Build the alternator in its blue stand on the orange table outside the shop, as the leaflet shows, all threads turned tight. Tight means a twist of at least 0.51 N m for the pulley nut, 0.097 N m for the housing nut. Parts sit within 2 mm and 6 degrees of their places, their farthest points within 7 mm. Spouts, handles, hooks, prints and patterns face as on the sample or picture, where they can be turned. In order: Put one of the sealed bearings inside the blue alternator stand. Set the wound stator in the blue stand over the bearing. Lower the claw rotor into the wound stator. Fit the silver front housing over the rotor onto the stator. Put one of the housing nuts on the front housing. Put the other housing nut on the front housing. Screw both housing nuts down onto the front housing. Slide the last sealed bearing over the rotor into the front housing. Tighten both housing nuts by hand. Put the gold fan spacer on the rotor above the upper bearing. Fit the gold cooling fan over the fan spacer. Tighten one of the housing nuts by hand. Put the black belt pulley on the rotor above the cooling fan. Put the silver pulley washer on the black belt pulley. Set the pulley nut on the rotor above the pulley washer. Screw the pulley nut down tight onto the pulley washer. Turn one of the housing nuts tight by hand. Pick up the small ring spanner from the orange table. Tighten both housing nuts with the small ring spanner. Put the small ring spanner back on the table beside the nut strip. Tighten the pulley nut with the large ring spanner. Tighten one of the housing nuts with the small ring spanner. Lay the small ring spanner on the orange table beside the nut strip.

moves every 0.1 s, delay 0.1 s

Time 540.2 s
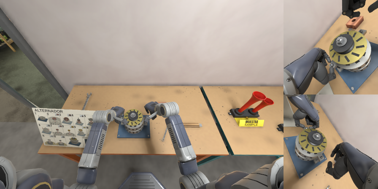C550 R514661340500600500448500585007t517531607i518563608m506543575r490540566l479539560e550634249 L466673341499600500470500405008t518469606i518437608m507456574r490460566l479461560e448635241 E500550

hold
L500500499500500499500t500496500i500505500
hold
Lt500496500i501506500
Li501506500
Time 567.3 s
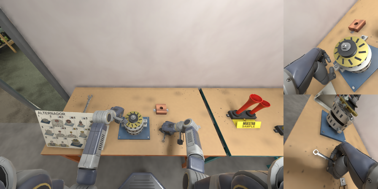C550 R544707329498600501409498542000t517534607i519555608m506544567r490541559l479541554e552634250 L465673341500600500473500404007t518469606i518436608m506456574r490459566l478461560e448635240 E500550

R500491499m500500497r500501498l500500498
hold
hold
R500499500
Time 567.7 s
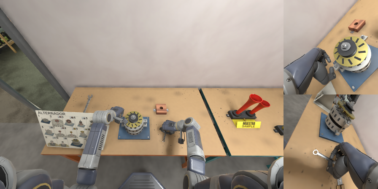C550 R544704329498600501409498542000t517534607i519555608m506544563r490543557l478541552e552634249 L465673341500600500473500404007t518469606i518436608m506456574r490459566l478461560e448635240 E500550

hold
hold
R500499500
hold
hold
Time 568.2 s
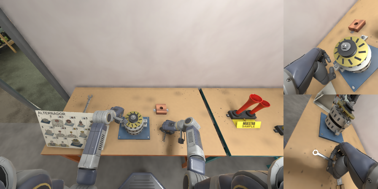C550 R544704329498600501409498542000t517534607i519554608m506544563r490543557l478541551e552634250 L465673341500600500473500404007t518469606i518436608m506456574r490459566l478461560e448635240 E500550

hold
R499491499500495499500
R498482498501490497500
R497474497502486496500
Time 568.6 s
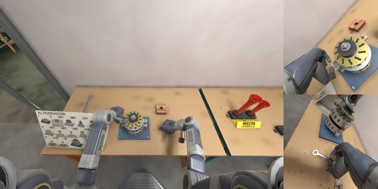C550 R544701329500600501407499537000t517534607i519554608m506544563r490543557l478541551e552634250 L465673341500600500473500404007t518469606i518436608m506456574r490459566l478461560e448635240 E500550

R495471496501483496500
R494470497501481496500
R493472498501481495500
R492478499502481495500
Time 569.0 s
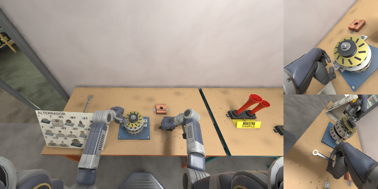C550 R542689328505600504401505513000t517534607i519554608m506544563r490543557l478541551e553634252 L465673341500600500473500404007t518469606i518436608m506456574r490459566l478461560e448635240 E500550

R492485500502481496500
R492490499501482496500
R493493499501482495500
R493495500502481495500
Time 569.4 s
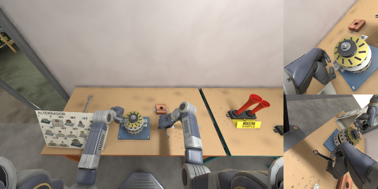C550 R539683328511599509402512485000t517534607i519554608m506544563r490543557l478541551e553633256 L465673341500600500473500404007t518469606i518436608m506456574r490459566l478461560e448635240 E500550

R492495500502481496500
R491496500501482496500
R491496501501482495500
R491497501502482495500
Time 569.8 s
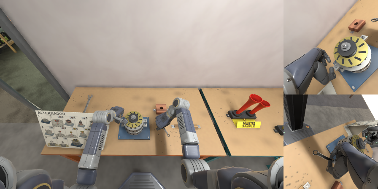C550 R536681329514598515411519459000t517534607i519554608m506544563r490543557l478541551e552632261 L465673341500600500473500404007t518469606i518436608m506456574r490459566l478461560e448635240 E500550

R491497501502482496500
R491497500502481496500
R492497501502481495500
R491497501502482495500
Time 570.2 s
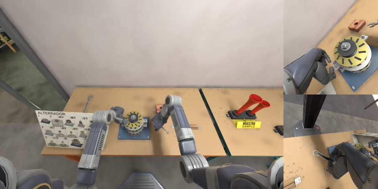C550 R532680330516596522428526436000t517534607i519554608m506544563r490543557l478541551e552631265 L465673341500600500473500404007t518469606i518436608m506456574r490459566l478461560e448635240 E500550

R492497500501483496500t501507495m500501499r500501499l500501499
R493498500501486497500
R495498500501490498500
R498498499501495499500
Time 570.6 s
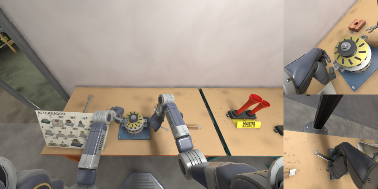C550 R529679331515595528446532422001t518534607i519554608m506545562r490543556l478542550e551630268 L465673341500600500473500404007t518469606i518436608m506456574r490459566l478461560e448635240 E500550

hold
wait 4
R500500499
hold
hold
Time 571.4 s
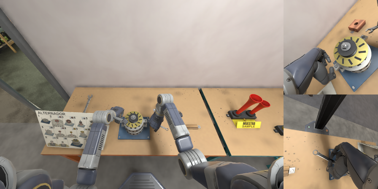C550 R528679331515595528448532421001t518534607i519554608m506545562r490543556l478542550e551630268 L465673341500600500473500404007t518469606i518436608m506456574r490459566l478461560e448635240 E500550

hold
R497501499501499499500
R494502499
R493502500501499499500
R494502500
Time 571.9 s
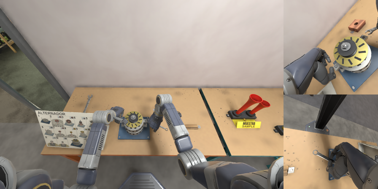C550 R527680331516594529449533420001t518534607i519554608m506545562r490543556l478542550e551630268 L465673341500600500473500404007t518469606i518436608m506456574r490459566l478461560e448635240 E500550

R496502500
R498502500
R499501499i500496499
hold
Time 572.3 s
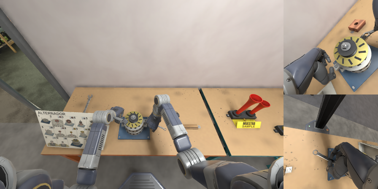C550 R525681332516594530450534421001t518534607i519554608m506545562r490543556l478542550e550630269 L465673341500600500473500404007t518469606i518436608m506456574r490459566l478461560e448635240 E500550

hold
R500499499
hold
R499499500
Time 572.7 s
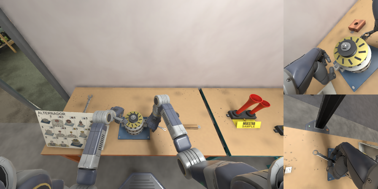C550 R525681332516594530450534420001t517534607i519555608m506545562r490543556l478542550e550630269 L465673341500600500473500404007t518469606i518436608m506456574r490459566l478461560e448635240 E500550

R499499501
R499499501
R499499500
R498499500
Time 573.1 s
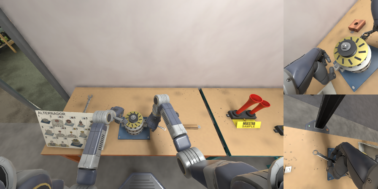C550 R525681332516594530450534420001t517534607i519555608m506545562r490543556l478542550e550629269 L465673341500600500473500404007t518469606i518436608m506456574r490459566l478461560e448635240 E500550

hold
R498499499
R497499498
hold
R498499499
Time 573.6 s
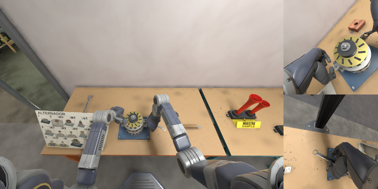C550 R524681332516594530450534420001t518534607i519555608m506545562r490543556l478542550e550629270 L465673341500600500473500404007t518469606i518436608m506456574r490459566l478461560e448635240 E500550

R499499500
hold
R500499500
R499499500
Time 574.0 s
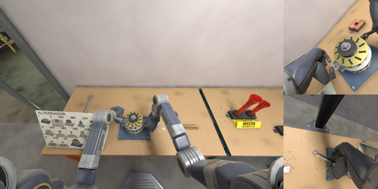C550 R523681332516594530450534420001t517534607i519555609m506545562r490543556l478542550e550629270 L465673341500600500473500404007t518469606i518436608m506456574r490459566l478461560e448635240 E500550

R499499499
hold
hold
R500500499
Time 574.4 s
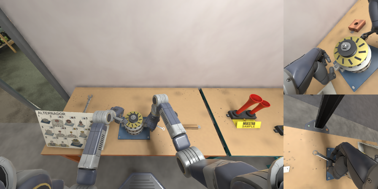C550 R523681332516594530450534420001t517534607i519555609m506545562r490543556l478542550e550629270 L465673341500600500473500404007t518469606i518436608m506456574r490459566l478461560e448635240 E500550

R499500499
R498500500
R498500500
R498500499
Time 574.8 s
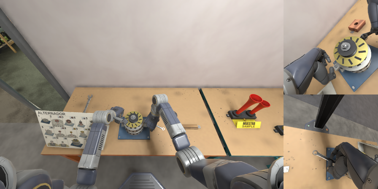C550 R522681333516594530450534421001t517534607i519555609m506545562r490543556l478542550e549629270 L465673341500600500473500404007t518469606i518436608m506456574r490459566l478461560e448635240 E500550

hold
R499499499
hold
hold
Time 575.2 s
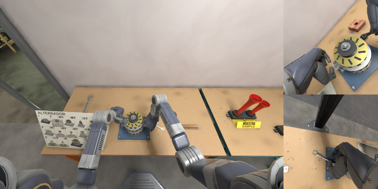C550 R522682333516594530450534421001t518534607i519555609m506545562r490543556l478542550e549629271 L465673341500600500473500404007t518469606i518436608m506456574r490459566l478461560e448635240 E500550

hold
hold
R500499499497500501500t501507497i501495497
R500499499494500503500
R500499500492500504500
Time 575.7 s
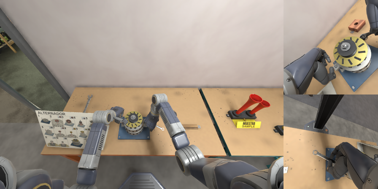C550 R522682333515595527449531419001t518534607i519555608m506545562r490543556l478542550e549629271 L465673341500600500473500404007t518469606i518436608m506456574r490459566l478461560e448635240 E500550

R500499500492500505500
R501499499495500503500
hold
hold
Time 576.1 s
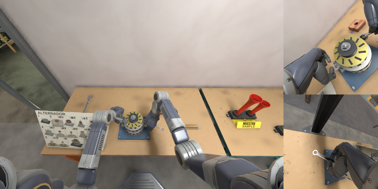C550 R522682332510598518448521417001t518534607i519555608m506545562r490543556l478542550e549626275 L465673340500600500473500404007t518469606i518436608m506456574r490459566l478461560e448635240 E500550

hold
R500499499
R500499499502500498500
R500499499506500495500
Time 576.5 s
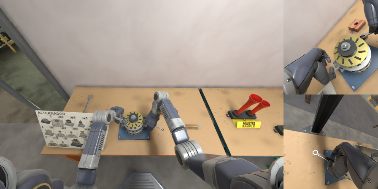C550 R522681333510598518448521417001t518534607i519555608m506545562r490543556l478542550e549626276 L465673341500600500473500404007t518469606i518436608m506456574r490459566l478461560e448635240 E500550

R500499499508500494500
R500499499507500494500
R500499499503500494500
R500499500500499495500
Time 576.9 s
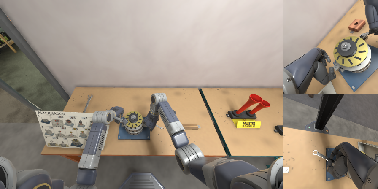C550 R522681333519594528450533420001t518534607i519555608m506545562r490543556l478542550e549628272 L465673341500600500473500404007t518469606i518436608m506456574r490459566l478461560e448635240 E500550

R500499500499500497500
R501500499499500498500
R500500498499500498500
R500499497499500498500
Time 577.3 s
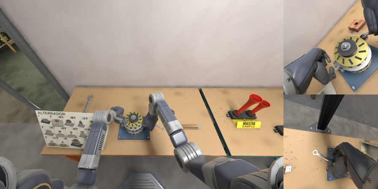C550 R522681333523594526452535419001t518534607i519554608m506545562r490543556l478542550e548627274 L465673341500600500473500404007t518469606i518436608m506456574r490459566l478461560e448635240 E500550

R500499498499500498500
R500499499499500498500t501508495
hold
hold
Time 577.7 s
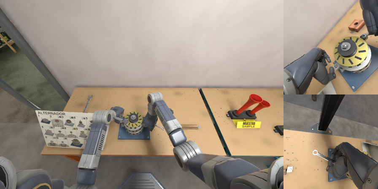C550 R522681333526593525453535419000t518534607i519554608m506545562r490543556l478542550e547627275 L465673341500600500473500404007t518469606i518436608m506456574r490459566l478461560e448635240 E500550

hold
hold
hold
hold
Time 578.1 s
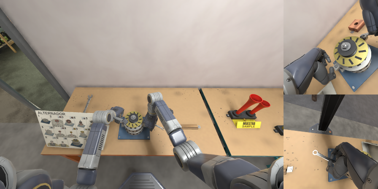C550 R522681333526593525453535419000t518534607i519554608m506545562r490543556l478542550e547627275 L465673341500600500473500404007t518469606i518436608m506456574r490459566l478461560e448635240 E500550

hold
hold
hold
hold
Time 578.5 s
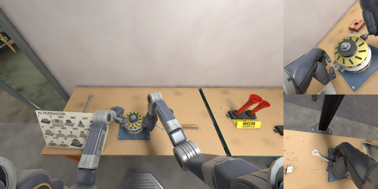C550 R522681333526593525453535419000t518534607i519554608m506545562r490543556l478542550e547627275 L465673341500600500473500404007t518469606i518436608m506456574r490459566l478461560e448635240 E500550

hold
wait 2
R502499499499500499500
R505499498499500498500
R507498498499500497500
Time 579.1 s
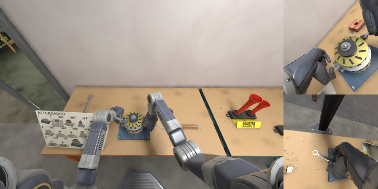C550 R523681333527593524454534418000t518534607i519554608m506545562r490543556l478542550e547627275 L465673341500600500473500404007t518469606i518436608m506456574r490459566l478461560e448635240 E500550

R507498498498500496500
R505498498497500494500
R502498499496500493500i501497499
R500499499497500495500
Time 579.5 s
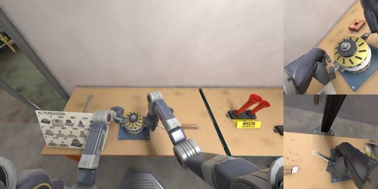C550 R525681332532592522456535417000t518534607i519554608m506545562r490543556l478542550e547626277 L465673341500600500473500404007t518469606i518436608m506456574r490459566l478461560e448635240 E500550

hold
hold
hold
hold
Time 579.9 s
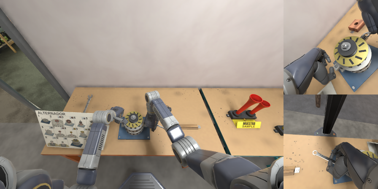C550 R526681332536591519457535416000t518535607i519555608m506545562r490543556l478542550e546625279 L465673341500600500473500404007t518469606i518436608m506456574r490459566l478461560e448635240 E500550

R500499500500500499500
R499499500499500498500
R499499500499500498500
hold
hold
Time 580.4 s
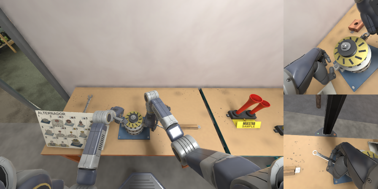C550 R525680332538591518458535416001t518535607i519555608m506545562r490543556l478542550e545624280 L465673341500600500473500404007t518469606i518436608m506456574r490459566l478461560e448635240 E500550

hold
R500500499
R499500499
R498499500
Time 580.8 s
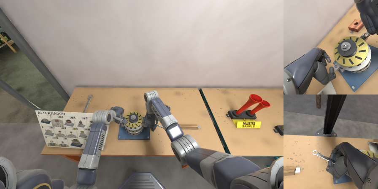C550 R525681332539590518458535416001t518535607i519555608m506545562r490543556l478542550e545624280 L465673341500600500473500404007t518469606i518436608m506456574r490459566l478461560e448635240 E500550

hold
R499499498
hold
R499500498
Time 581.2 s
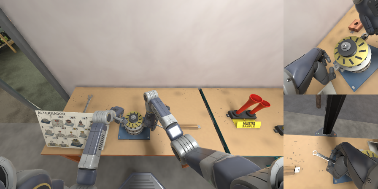C550 R525680332539590518458535416001t518535607i519555608m506545562r490543556l478542550e545624280 L465673340500600500473500404007t518469606i518436608m506456574r490459566l478461560e448635240 E500550

hold
R499499500
R499499500
R498499500
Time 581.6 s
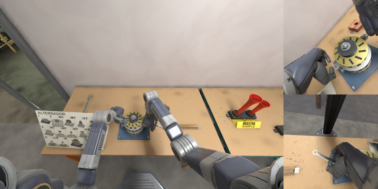C550 R524681332539590518458535416001t518535607i519555608m506545562r490543556l478542550e545623280 L465673341500600500473500404007t518469606i518436608m506456574r490459566l478461560e448635240 E500550

R497500499
R497500499
R497500499
hold
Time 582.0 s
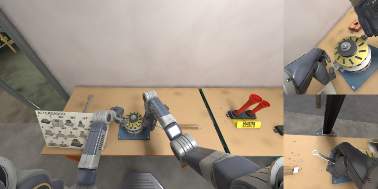C550 R523681333539590518458535416001t518535607i519555608m506545562r490543556l478542550e544623281 L465673341500600500473500404007t518469606i518436608m506456574r490459566l478461560e448635240 E500550

hold
hold
R499499498500503500500
R498499496500507500500
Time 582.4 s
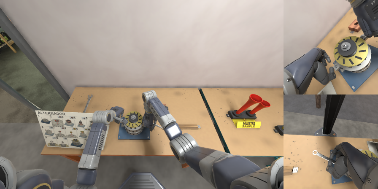C550 R523681333539590518458535416001t518535607i519555608m506545562r490543556l478542550e544623281 L465673341500600500473500404007t518469606i518436608m506456574r490459566l478461560e448635240 E500550

R497499495500508500500
R497500495500507500500
R498500497500505500500
hold
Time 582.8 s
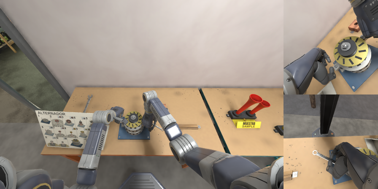C550 R522681331540590514450534421001t518535607i519555608m506545562r490543556l478542550e544623280 L465673341500600500473500404007t518469606i518436608m506456574r490459566l478461560e448635240 E500550

hold
hold
R499499498501502500500
R498499497501505500500
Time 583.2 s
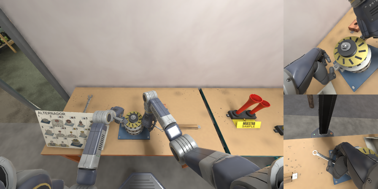C550 R521681331541590513448535422001t518535607i519555608m506545562r490543556l478542550e544623280 L465673341500600500473500404007t518469606i518436608m506456574r490459566l478461560e448635240 E500550

R497499496500506500500
R498499497500505500500
R499499498500503500500
hold
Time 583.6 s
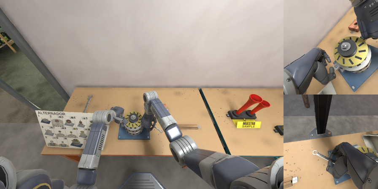C550 R521681330541590510442535426001t518535607i519555608m506545562r490543556l478542550e544624279 L465673341500600500473500404007t518469606i518436608m506456574r490459566l478461560e448635240 E500550

hold
R499499498500503500500
R497499497500506500500
R497500496500507500500
